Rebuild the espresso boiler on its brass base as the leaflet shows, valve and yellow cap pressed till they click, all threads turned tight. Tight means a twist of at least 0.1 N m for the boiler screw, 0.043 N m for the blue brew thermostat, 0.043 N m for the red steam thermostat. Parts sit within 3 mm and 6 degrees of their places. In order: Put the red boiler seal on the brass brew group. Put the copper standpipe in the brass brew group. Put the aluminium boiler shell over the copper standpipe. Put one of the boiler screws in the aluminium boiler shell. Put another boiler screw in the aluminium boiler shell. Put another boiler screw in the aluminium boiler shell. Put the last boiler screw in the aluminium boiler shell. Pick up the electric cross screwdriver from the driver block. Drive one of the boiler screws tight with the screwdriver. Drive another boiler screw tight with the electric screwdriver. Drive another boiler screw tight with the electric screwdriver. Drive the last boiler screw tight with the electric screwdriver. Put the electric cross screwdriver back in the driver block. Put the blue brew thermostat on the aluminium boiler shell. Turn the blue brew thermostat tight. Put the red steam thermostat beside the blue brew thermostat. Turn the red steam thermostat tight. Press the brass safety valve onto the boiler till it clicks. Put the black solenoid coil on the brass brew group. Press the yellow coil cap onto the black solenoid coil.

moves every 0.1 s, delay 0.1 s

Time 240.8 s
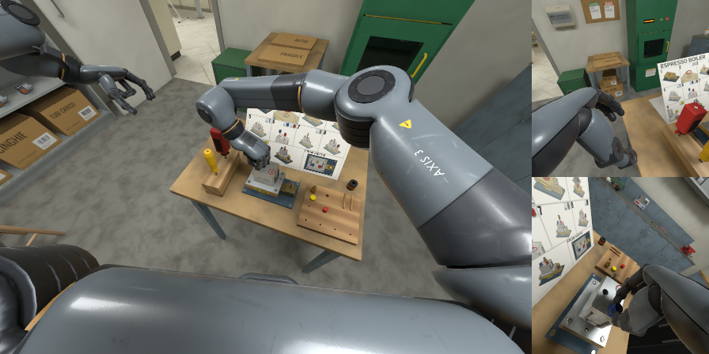C557 R492617338500600500587500450002t514532623i525558624m506544567r487540559e538544306 L404582372547587485470500405061t517492624i527415625m506414624r487460567e382523270 E505556

R498500497500551500500
R497500496500552501500m500501498r500501499
R499499499500487500500t500510497i499492497
hold
R495498497r500501499
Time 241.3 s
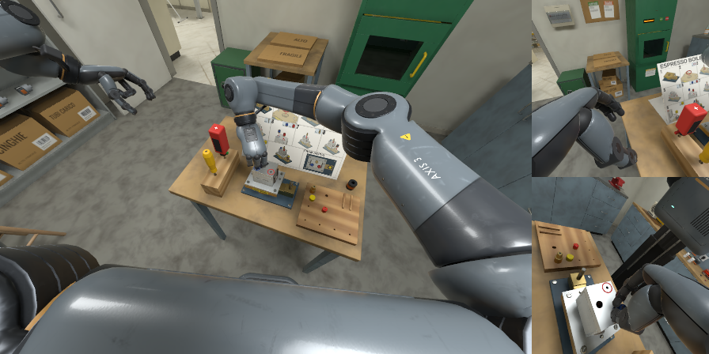C557 R492617339500600500543500410000t519537622i524551621m506545564r487542557e540551306 L403581371547587485470500405061t517492624i527415625m506414624r487460567e380523269 E505556

Rt499507498
hold
R501499499500500500500t498507498i500496499
hold
Ri500496499
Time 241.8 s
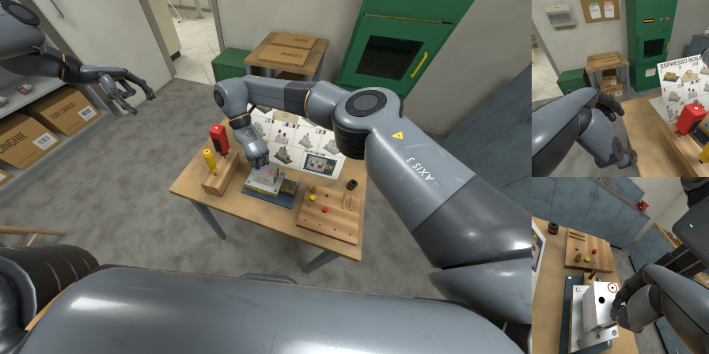C557 R493617340502600500552499415000t519538622i524551621m506545564r486543557e539550306 L404581371547587485470500405061t517492624i527415625m506414624r487460567e381523270 E505556

Rt499508498
R500500498i500495498 L502499500
R501499499500500500500
Rt500508497
R499500499t500509497i500495498
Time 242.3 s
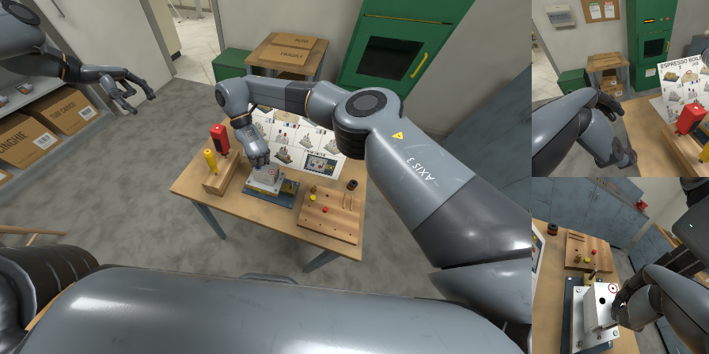C557 R494617340502600500551499414000t518538622i524550622m506545564r486543557e539550306 L404581372547587485470500405061t517492624i527415625m506414624r487460567e382523270 E505556

hold
hold
Rt500507497
R500500499500500500500
hold
Ri500496498
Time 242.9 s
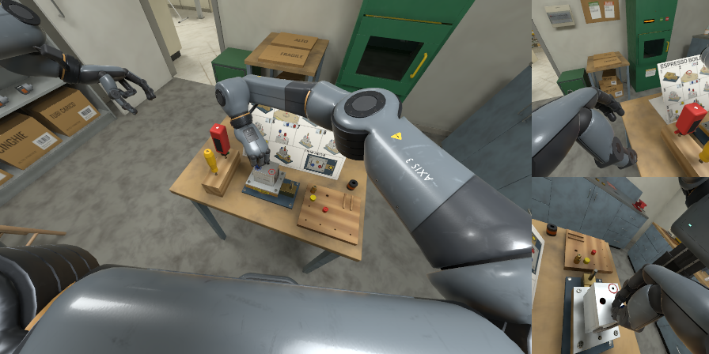C557 R494617340503600500551498414000t518539622i524550622m506545564r486543557e539551306 L404581372547587485470500405061t517492624i527415625m506414624r487460567e382523270 E505556

hold
R499499499t500506498i500497499
R497499496500497501500t499500499i500504501m500499503r500499503
R495499494500496502500t499491501i501513503m500500506r500499505
Rt498486501i502518503m500499510r500497508
R496499497t496487501m500499508r500498507
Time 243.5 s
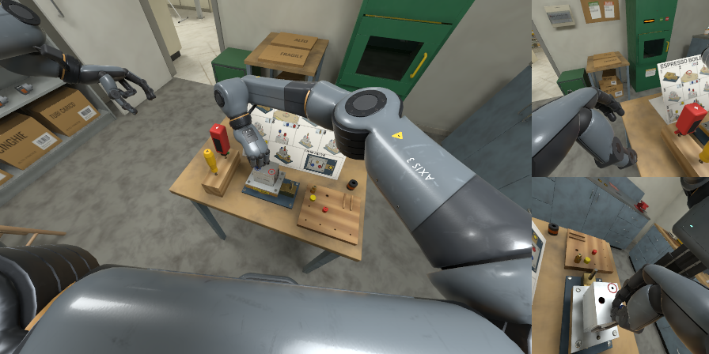C557 R493617339502600500553499415000t520536622i524554623m506544566r487542559e540550306 L404581372547587485470500405061t517492624i527415625m506414624r487460567e382523270 E505556

R498499499t498491501m500500505r500499505
Rt499497501i500502500m500500502 L499500499
Rt500500501 L500500500
Rt501502500i500499500 L501500501
Rt501502500
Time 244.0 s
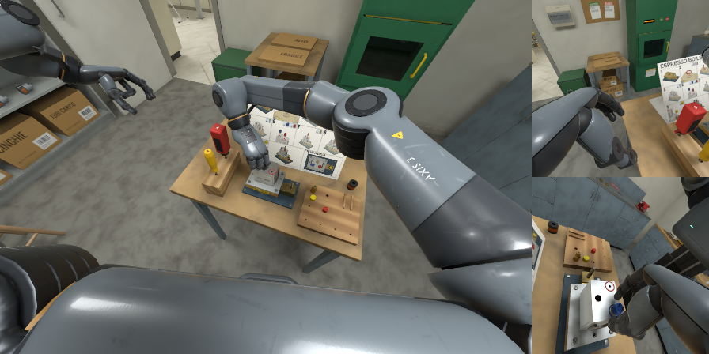C557 R492617339501600500554499416016t516523624i525568625m506544575r487540566e539550306 L404581372547587485470500405061t517492624i527415625m506414624r487460567e382523270 E505556

hold
hold
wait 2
R501500500500479500500t500501500i500498500
R502499500500458500500t500505499i499494499m500500499r500500499
R501499499499451500500t500502500i500499500m500501500r500500501
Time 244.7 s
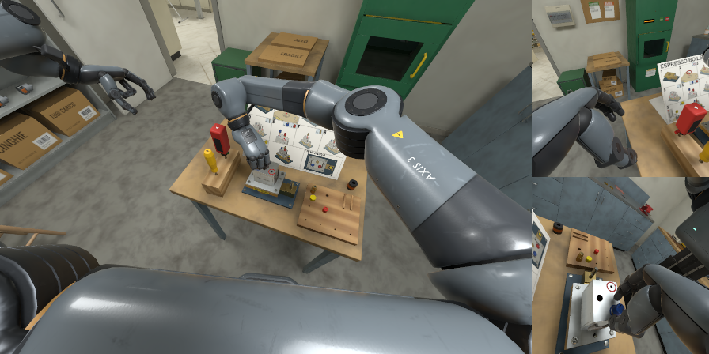C557 R492617339501600500564499423014t517525624i525567625m506544575r487540566e539549306 L404582372547587485470500405061t517492624i527415625m506414624r487460567e382523270 E505556

R501499500499450500500m500500501
R502499500499450499500i500502500m500500501r500500501
R502500500500454499500
R501500500500472500500
hold
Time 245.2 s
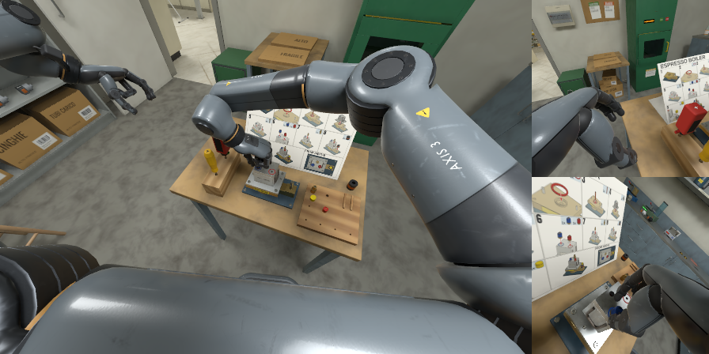C557 R493617339501600500600499505012t517526624i525566625m506544575r487540567e541536306 L404582372548587485470500405061t517492624i527415625m506414624r487460567e382523270 E505556

hold
hold
Ri500496500
L501499499
Rt500502500i500496500
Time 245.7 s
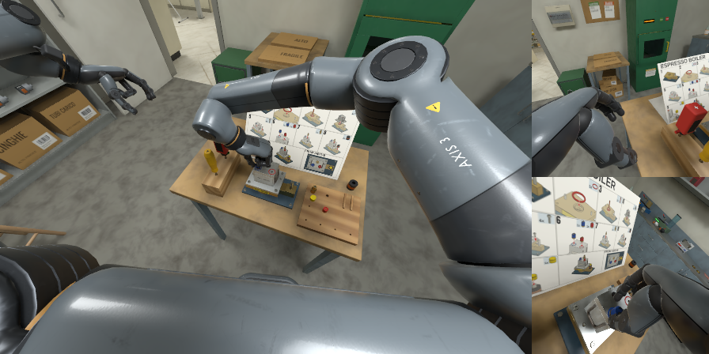C557 R493616339501600500599499513012t517526624i525565625m506544575r487540567e542535306 L404582372547587485470500405061t517492624i527415625m506414624r487460567e382523270 E505556

R501500500500501500500i500495500
Rt500505499i500498499m500500499r500500499
R500500500500504500500t501509498i500495498m500500497r500500498
R500500499500522500500t501514496i499492496r500500497
R500500499501540500500t501514496i499492497m500500497r500500497
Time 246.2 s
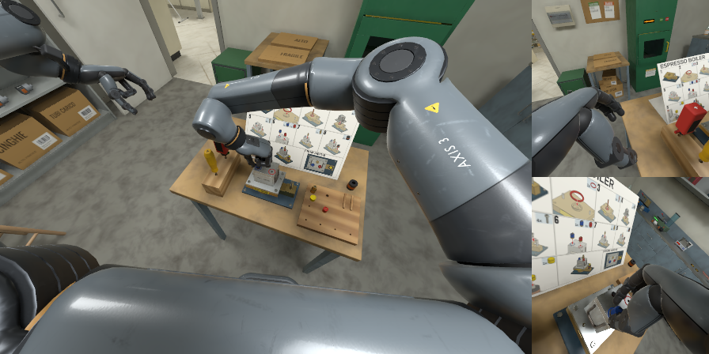C557 R493617339501600500600499510008t517527624i525559624m506544574r487540566e542535306 L404581372547587485470500405061t517492624i527415625m506414624r487460567e382523270 E505556

R500500500501548500500t501514497i499493498m500500497r500500497
R500499500501550500500m500500497r500500497
R500500499500551501500m500500497r500500497
R500500498500547501500t504511497i499492497m500500497r500500497
R499500498500529500500i499491497m500500497r500500497
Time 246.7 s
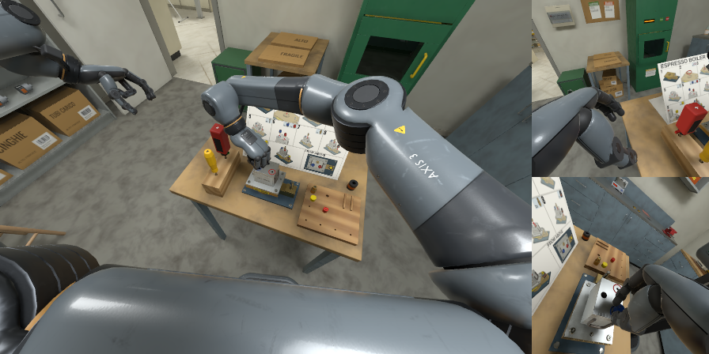C557 R493616339501600500573499431000t515533623i524555623m506544569r487540561e538547306 L404582372547587485470500405061t517492624i527415625m506414624r487460567e382523270 E505556

R499500498500510500500t503510497m500500497
R497499497t501510497i499494498m500500497r500501498 L498500498
Rm500500497
R500500499500500500500t501511497m500501498
Ri500493497r500501499
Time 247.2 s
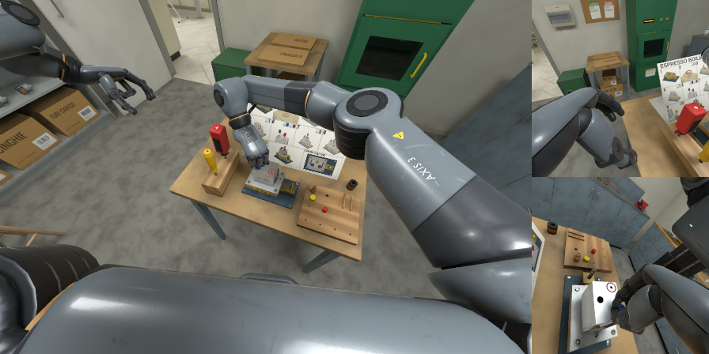C557 R493616339501600500552499415000t517535623i524553623m506544565r487541558e540550306 L404582371547587485470500405061t517492624i527415625m506414624r487460567e382523270 E505556

hold
R499499498r500501499
Rr500501499
R498499497t501507498i500498499m500500502r500500501
R497499496t501498500i501507501m500500506r500499505 L500499499
Rt500491501i501514503m500499510r500498507
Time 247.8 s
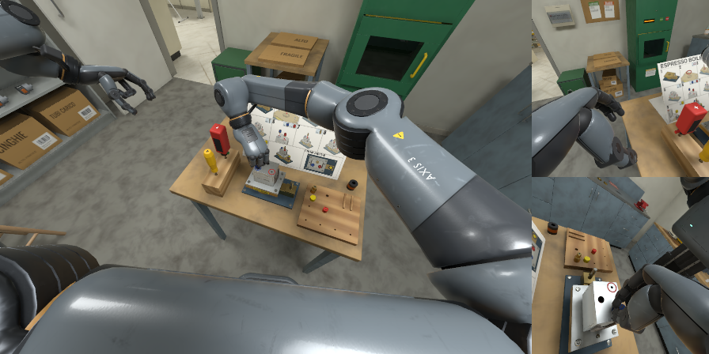C557 R493617340501600500552499415000t517536623i524552622m506545565r487542557e540550306 L404582371547587485470500405061t517492624i527415625m506414624r487460567e382523270 E505556

Rt500490501i502515503m500499508 L500499499
Rt499490501i501513502m500500505r500499505
Rt500495500i501505500m500500502r500500504
Rt500499500i500501500r500500503
Rm500500501 L501500501
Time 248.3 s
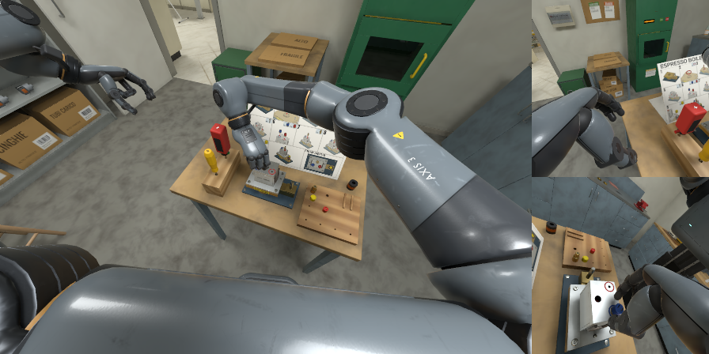C557 R493616339501600500552499415015t517525624i525569625m506544574r487540566e540550306 L404581372547587485470500405061t517492624i527415625m506414624r487460567e382523270 E505556

Ri500499500
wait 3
R500500500
hold
hold
R501500499500479500500t500501500i500498500
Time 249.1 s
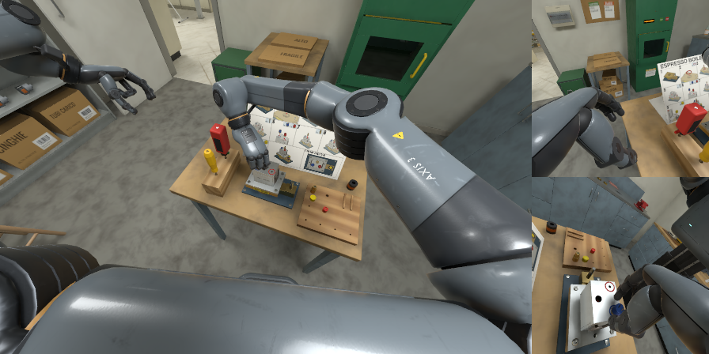C557 R492616339501600500552499415014t517525624i525568625m506544575r487540567e540550306 L404581372547587485470500405061t517492624i527415625m506414624r487460567e382523270 E505556

R501500500499458500500t500506499i499494499m500500499r500500499
R501499500499450500500t500502500i500498500m500499500r500500499
R500499499499450500500m500499500r500499500 L499500498
R501499500499451500500t500498500m500500501r500500501
R502499500499454500500t500499500i500501500
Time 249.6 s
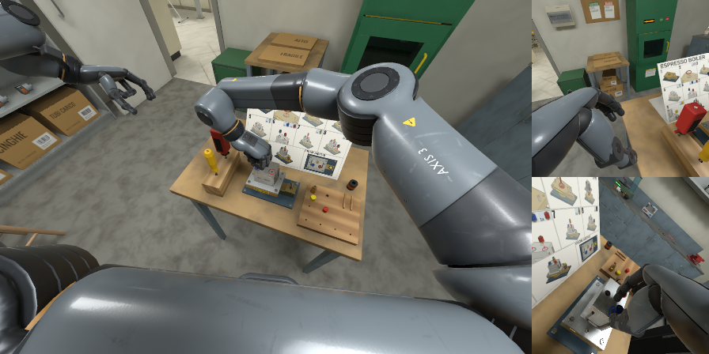C557 R493617339500600500597499477010t517528623i525565625m506543575r487540566e539542306 L404582372548587485470500405061t517492624i527415625m506414624r487460567e382523270 E505556

R502499500500472499500 L501499501
R501500500500490499500
R500500500500499500500
hold
Ri500498500
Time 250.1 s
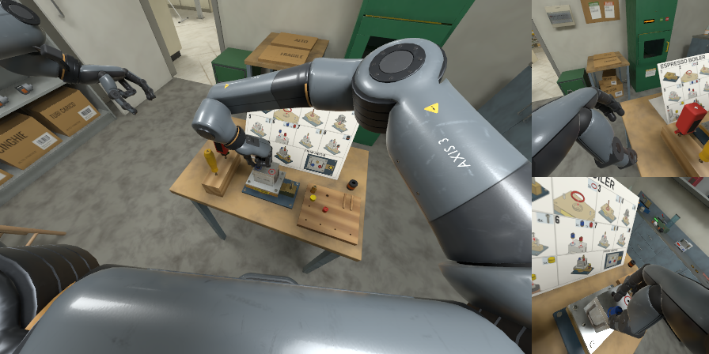C557 R493616339501600500599499512012t517526624i525566625m506544575r487540567e542535306 L404581372547587485470500405061t517492624i527415625m506414624r487460567e382523270 E505556

Ri500496500
Ri500495500
R500500500500501500500i500495500
Rt500502500i500499500m500500499
R501500500500501500500t501507499i500496499m500500498r500500498
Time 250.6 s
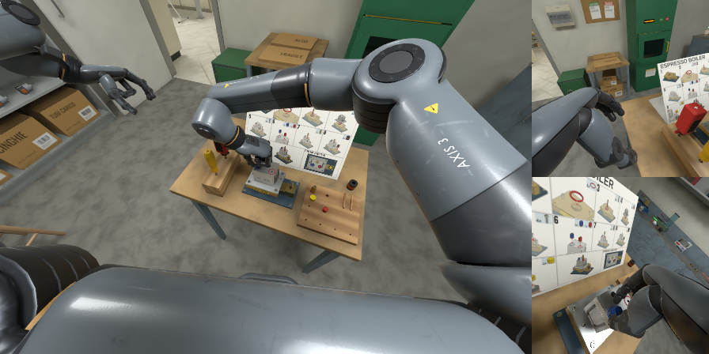C557 R493616339501600500599499511009t517526624i525560625m506544575r487540567e542535306 L404581372547587485470500405061t517492624i527415625m506414624r487460567e382523270 E505556

R501500500500504500500t501511498i500493497m500500497r500500497
R500500500500522500500t501513497i499490496m500500497r500500497
R500500500501540500500m500500497r500500497
R500500500501549500500t502513497i500493498m500500497r500500497
R500500499501550500500m500500497r500500497e494517499
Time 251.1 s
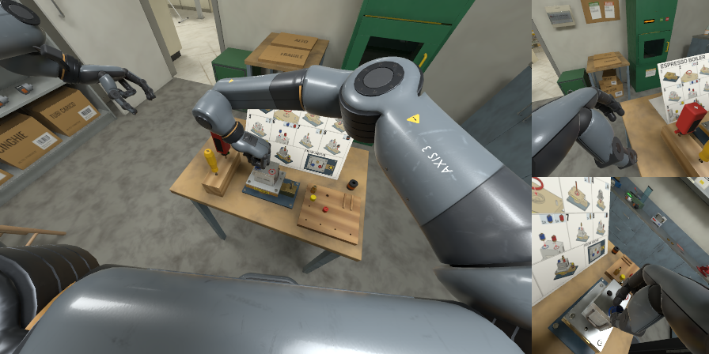C557 R493616339501600500596499471002t516531623i524555623m506544571r487540563e539540306 L404581372547587485470500405061t517492624i527415625m506414624r487460567e382523270 E505556

R500500498501550501500i499492497m500500497r500500497
R499500497500547501500t502511497m500500497r500500497 L501499498
R499500497500529500500m500500497
R497500497500510500500m500500497r500501497 L499499498
Rm500500497
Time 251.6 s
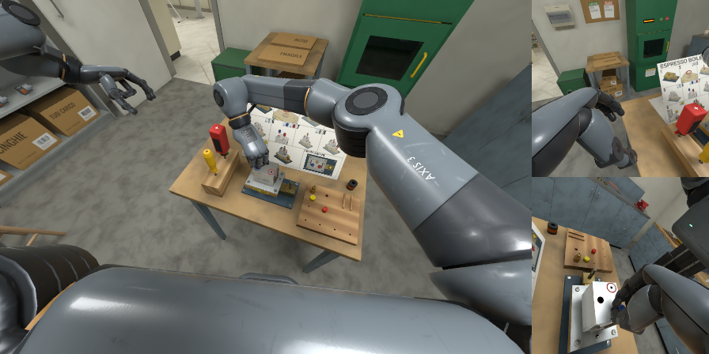C557 R493616339501600500551500414000t517535622i524552622m506544567r487540559e539549306 L404582372547587485470500405061t517492624i527415625m506414624r487460567e381523270 E505556

Ri500494498
R499499499500500500500m500501498r500501499
hold
Rt501509498r500501499
Ri500494498
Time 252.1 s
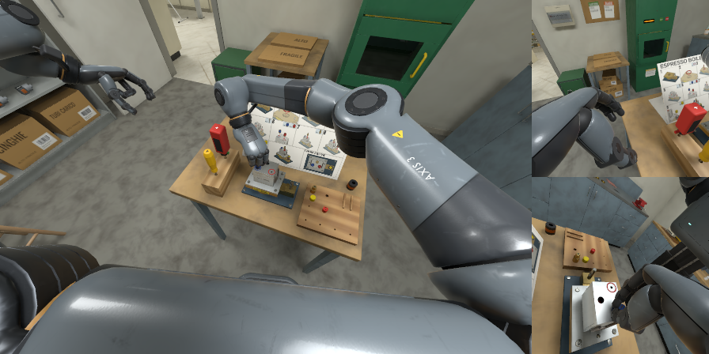C557 R493616340502600500550500414000t517536622i524551622m506545563r487542557e539549306 L404581371547587485470500405061t517492624i527415625m506414624r487460567e382523270 E505556

R500499499500500500500
Rt501509497
Rt501509497i500494498
hold
Rt501509497
R498500497t501507498i500498499m500500501r500500501
R497500496499499501500t501499500i501507501m500499505r500499505
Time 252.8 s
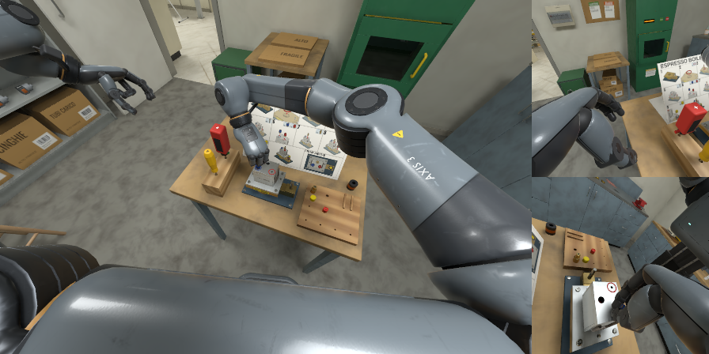C557 R493616340502600501550500414000t517537622i524549622m506545563r486543556e539549306 L404581371547587485470500405061t517492624i527415625m506414624r487460567e382523270 E505556

R497500495t500491501i502516503m500498508
Rt500488501i502518503m500500506r500497507
Rt499489501i502519503m500500506r500499507
Rt500494501m500500505
Ri500502500m500500504 L500500500
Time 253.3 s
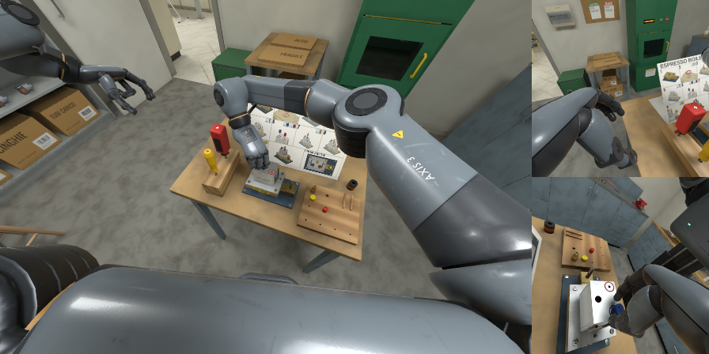C557 R492616339501600500551499414014t517526624i525568625m506544572r487540565e540549306 L404581372547587485470500405061t517492624i527415625m506414624r487460567e382523270 E505556

Rt500500499i500498500r500500501
Rt500501499
Rt500501500
hold
hold
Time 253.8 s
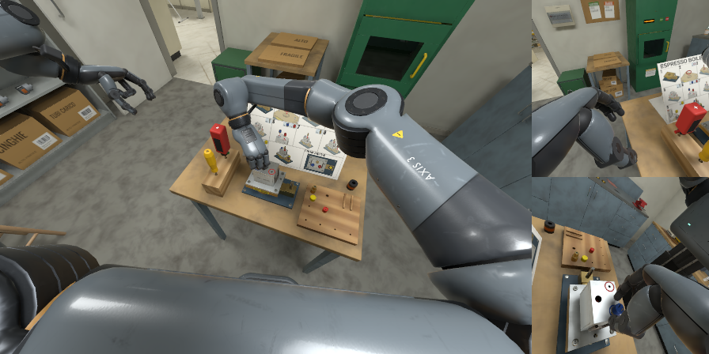C557 R492616339501600500551499414014t517525624i525567625m506544575r487540567e540549306 L404581372547587485470500405061t517492624i527415625m506414624r487460567e382523270 E505556

hold
R500500500500496500500t500501500
R501500500500479500500t500503499i500498499
R501499500500460500500t500508498i499493498m500500498r500500498
R501499500500452500500t500503500i500498500m500500499r500500499
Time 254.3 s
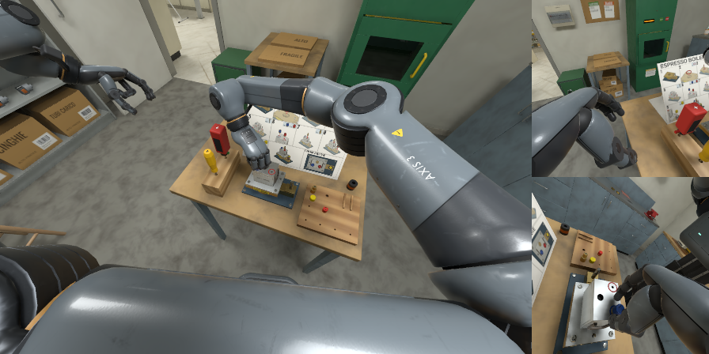C557 R493617339500600500569500427011t517527623i525566624m506544575r487540567e538548306 L404581371547587485470500405061t517492624i527415625m506414624r487460567e382523270 E505556

R501499499499451499500t500505499i500496499m500500498r500500499
R502499500499451499500t499496501i500503501m500500501r500500501
R502499500499454500500
R502499499500472500500t499496500
R501499499500491500500
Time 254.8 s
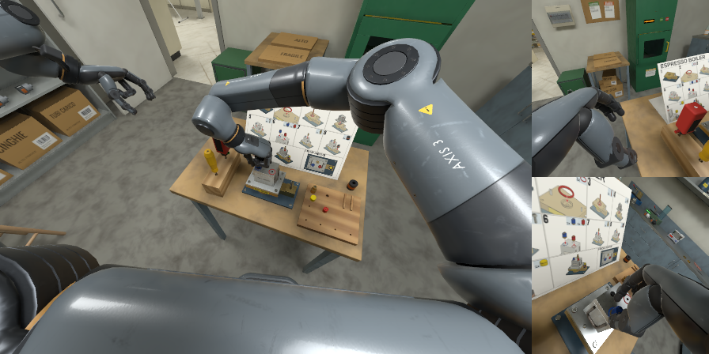C557 R493616339501600500600499507012t517526624i525565624m506544575r487540566e540535305 L404582371548587485470500405061t517492624i527415625m506414624r487460567e382523270 E505556

R500500500
R500500501500500500500
Rt500501500
R500500500t500503500i500498500
Rt500505500i499496500
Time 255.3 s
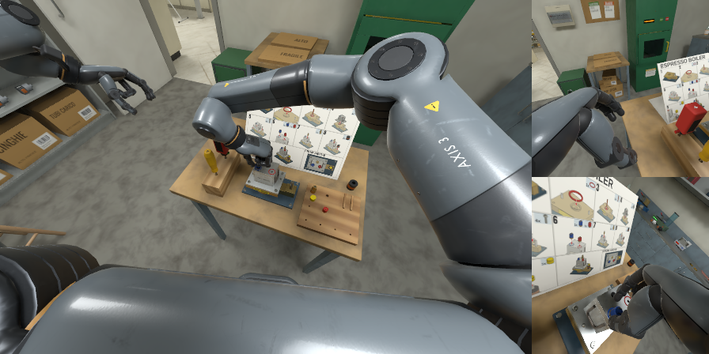C557 R493616339501600500599499510013t517525623i525565625m506544575r487540567e541534305 L404582371547587485470500405061t517492624i527415625m506414624r487460567e382523270 E505556

R500500499500501500500t500501500
Ri499496500
R501500500500501500500t500501500i500498500
Rt501506499i500498499m500500499r500500499
R501500500500504500500t501510498i500494498m500500497r500500497
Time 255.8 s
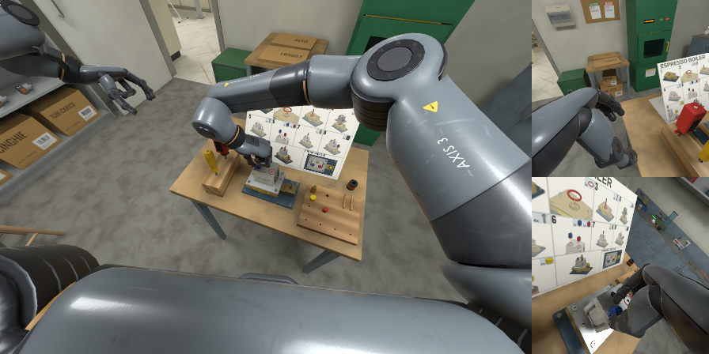C557 R493616339501600500600499509010t516526624i525560625m506544575r487540567e541534305 L404582371547587485470500405061t517492624i527415625m506414624r487460567e382523270 E505556

R500500500501521500500t501515496i499490496
R500500500501540500500m500500497r500500497
R500500500501549500500t502513497i500493498m500500497r500500497
R500500500500551500500m500500497r500500497
R500500499500550501500m500500497r500500497
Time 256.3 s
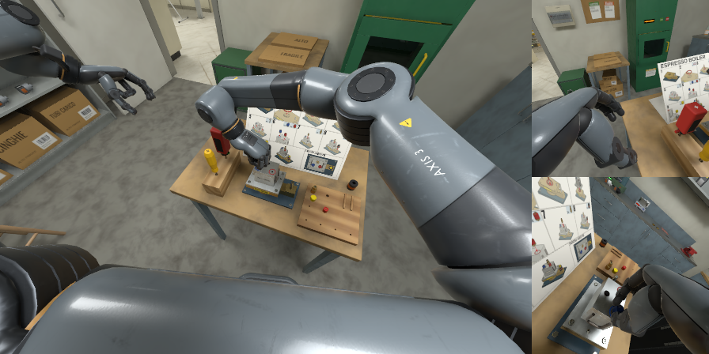C557 R493616339501600500588499452001t515532623i524555623m506544570r487540562e538542305 L404582371547587485470500405061t517492624i527415625m506414624r487460567e382523270 E505556

R499500497501547501500t502511497i499493497m500500497r500500497
R499500497500529500500m500500497
Rm500500497r500501498
Ri500494498m500500497r500501498
R497499497500500500500
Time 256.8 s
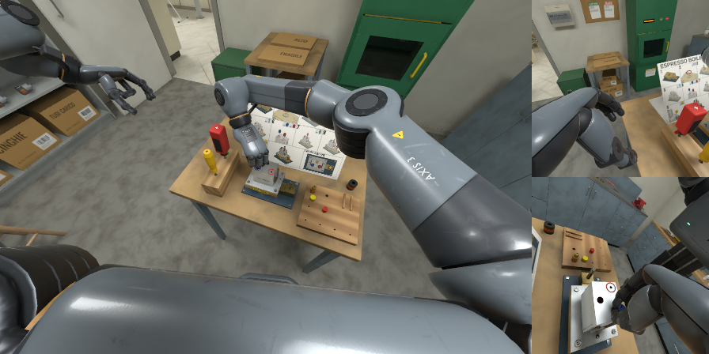C557 R493616339501600500550499413000t516535622i524553622m506544566r487541558e539550306 L404582371547587485470500405061t517492624i527415625m506414624r487460567e382523270 E505556

hold
R500499499m500501499r500501499
hold
hold
Rt502509498r500501500
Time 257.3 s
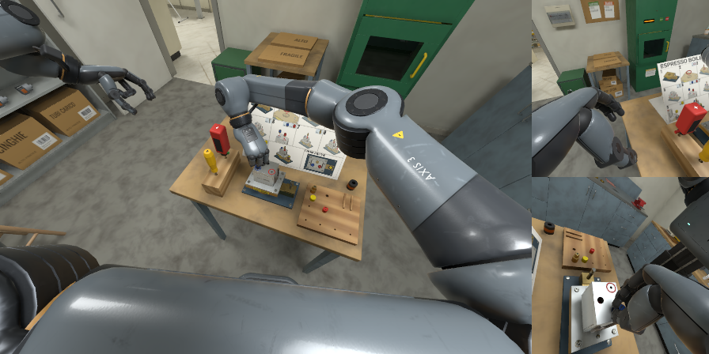C557 R493616340501600500550499413000t516536622i524552622m506545563r486542556e540550306 L404582371547587485470500405061t517492624i527415625m506414624r487460567e382523270 E505556

R500500499500500500500
hold
Rt501509497i499495498
Rt501509497i500496499
R500499498
R499499497t501506498i500498499m500500501r500499501
R497499496t501499500i501507502m500499505r500498504
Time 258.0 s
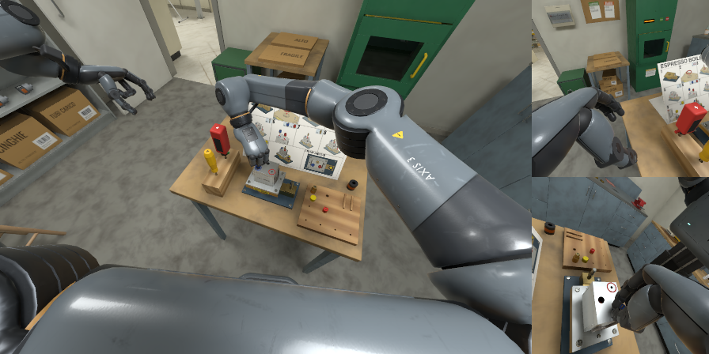C557 R493616340502600500550499413000t517537622i524549622m506545563r486543557e540550306 L404582371547587485470500405061t517492624i527415625m506414624r487460567e382523270 E505556

R496499495500500501500t500491501i501515503m500498508r500498507
Rt500489501i502517503m500500506r500500507
Rt500489501i502519503m500500506r500500506
Rt500495500i501510501m500500505r500499504
R500500500i500502500
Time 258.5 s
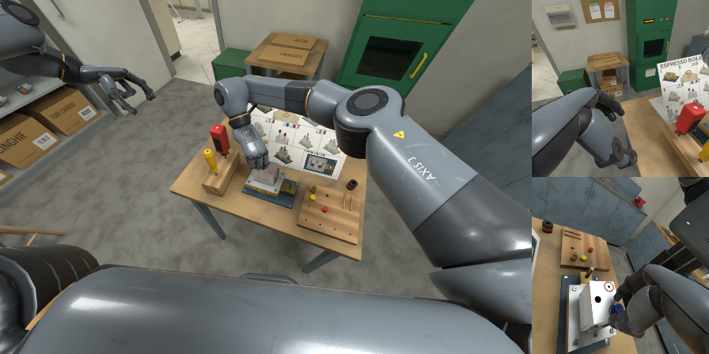C557 R492616339501600500550500413013t517526623i525568625m506544572r487541565e540550306 L404581372547587485470500405061t517492624i527415625m506414624r487460567e382523270 E505556

hold
Ri500498500
hold
hold
hold
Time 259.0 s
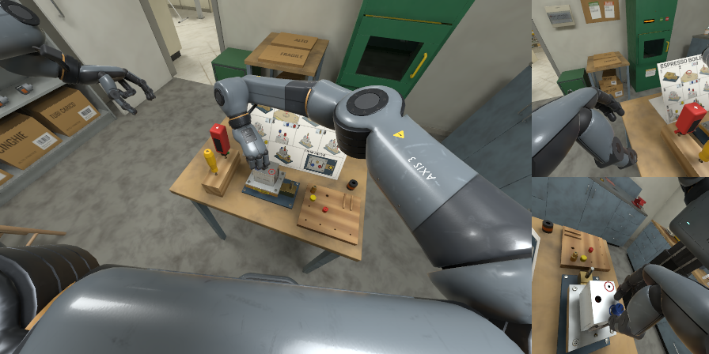C557 R492616339501600500550500413014t517525623i525568625m506543575r487540567e540550306 L404581371547587485470500405061t517492624i527415625m506414624r487460567e382523270 E505556

hold
R501500500500496500500t500499500
R501500500500479500500t499500500i500498499
R501499500499460500500t500504500i500494499m500500499r500500499
R501499499499451499500t500499500i500499500m500501500r500501500
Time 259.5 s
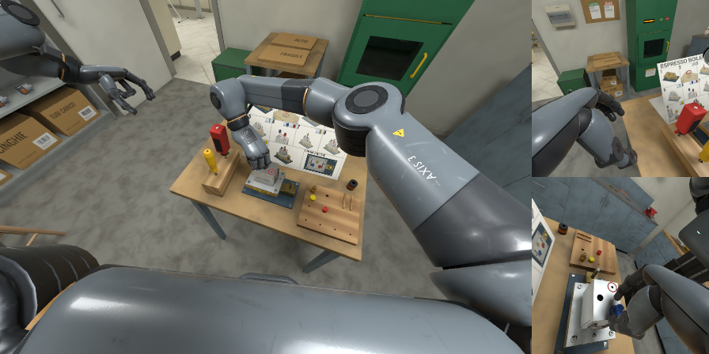C557 R493616339500600500567500426013t517525623i525567624m506543575r487540567e539548306 L404581371547587485470500405061t517492624i527415625m506414624r487460567e382523270 E505556

R501499499500451499500t501504499i500496499m500500499r500500499
R502499500500451500500t500500501i500502501m500500501r500500501
R502500501499454500500t500504500i500497500m500500499r500500499
R501500500499472499500t500507499i499493499m500500497r500500497
R501499499500490499500t499500500i500501500m500501500r500500501
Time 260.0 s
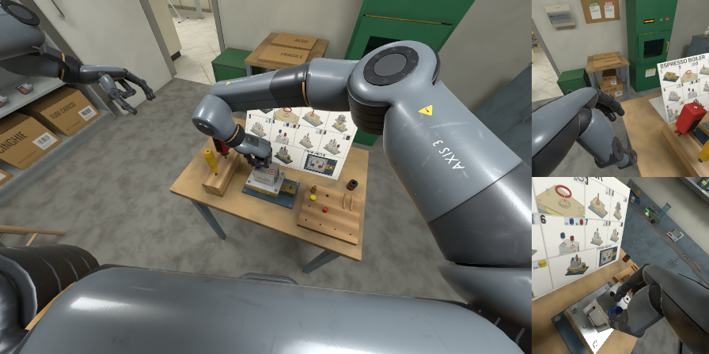C557 R493616339501600500600499505010t517527624i525563625m506544574r487540566e540536306 L404581372547587485470500405061t517492624i527415625m506414624r487460567e382523270 E505556

R501500500500499500500m500500501r500500501
R501500500r500500502
Ri500498501
Rt500501500
R500500499500501500500i499495500
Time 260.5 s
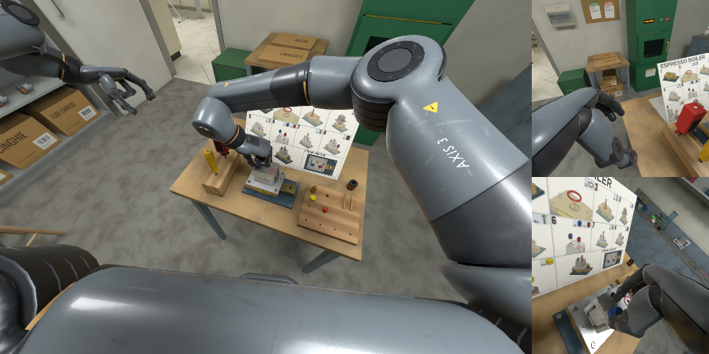C557 R493616339501600500600499509011t517526624i525564625m506544575r487540567e541534306 L404581372547587485470500405061t517492624i527415625m506414624r487460567e382523270 E505556

Rt500504499i500497499
R500500499500501500500t501508498i500495497m500500499r500500499
Rt501513497i499491496m500500497r500500497
R501500500500504500500t501514497i499491497
R501500500500522500500t501513497m500500497r500500497
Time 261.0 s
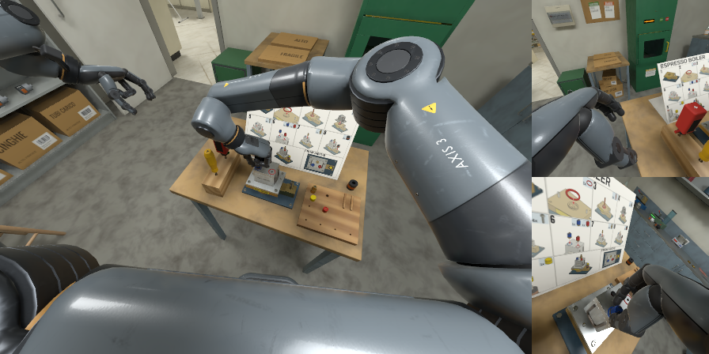C557 R493616339501600500600499507004t517529623i524556623m506544573r487540565e541535306 L404582371547587485470500405061t517492624i527415625m506414624r487460567e382523270 E505556

R501499500501540500500m500500497r500500497
R501500500501548500500t502513497i499493498m500500497r500500497
R500500499501550500500i499493497m500500497r500500497
R500500498501551501500t502512497i499493497m500500497r500500497
R499500497500547501500t502511497m500500497
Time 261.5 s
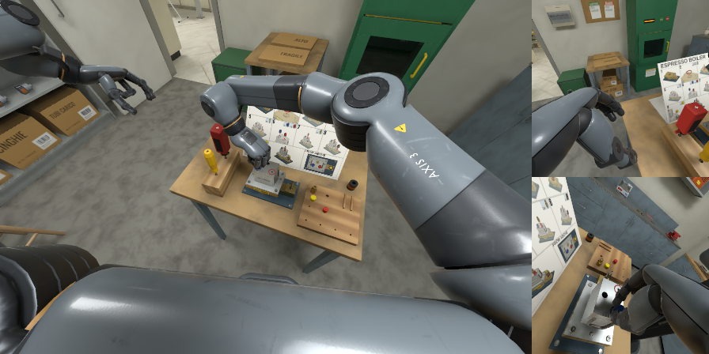C557 R493616339501600501576499435000t516534623i524554623m506544568r487540560e538545305 L404582371547587485470500405061t517492624i527415625m506414624r487460567e382523269 E505556

R498500497500529500500i499494498m500500497r500501498
hold
R497499497i500495498m500501498r500501498
hold
R499499499500500500500 B500500500
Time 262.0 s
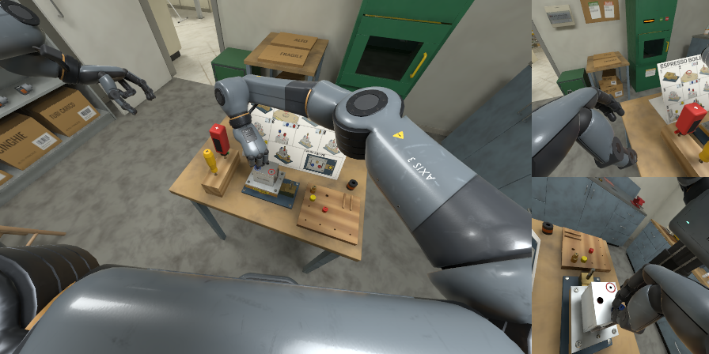C557 R493616340502600500549499413000t517535623i524552622m506545564r487542557e540550306 L404582371547587485470500405061t517492624i527415625m506414624r487460567e382523270 E505556

Rt501510497i499494498m500500499r500501499
hold
hold
R500499499
hold
Rt502510497i500496498
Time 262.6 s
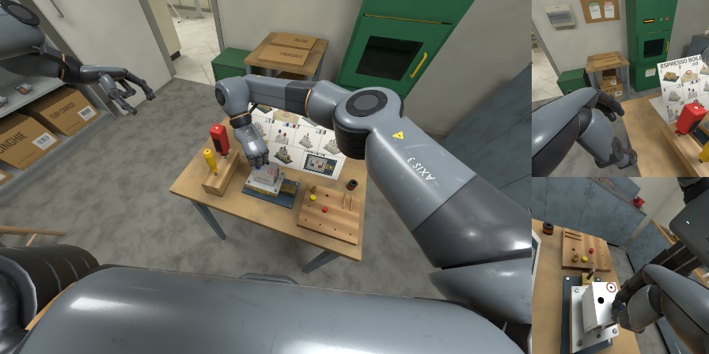C557 R493616340502600500549499413000t516537622i524549622m506545563r486543556e540550306 L404582371547587485470500405061t517492624i527415625m506414624r487460567e382523270 E505556

hold
L500499499
R499499497t501507498i500499500m500500501r500500501
R497499496500500501500t501499500i501507502m500499505r500499505
R497499496t500491501i501516503m500500506
R497499496t500489501i502518503m500498508r500497507
Rt500489501i502519503m500500507r500499507
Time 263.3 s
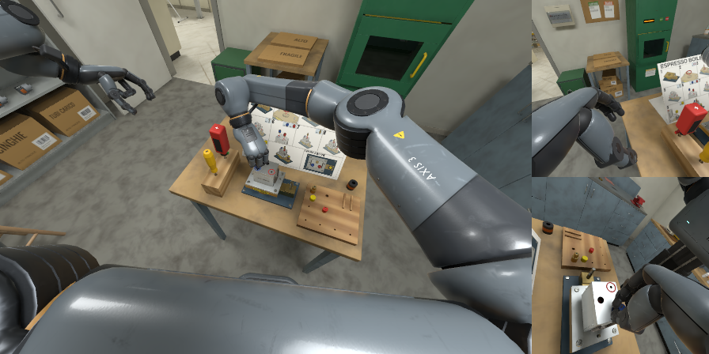C557 R493616339501600500549500413002t517532623i524557623m506544568r487541561e540550306 L404582371547587485470500405061t517492624i527415625m506414624r487460567e382523270 E505556

Rt500495500i501508501
R500500500i500502500m500501503
Ri500498500
hold
hold
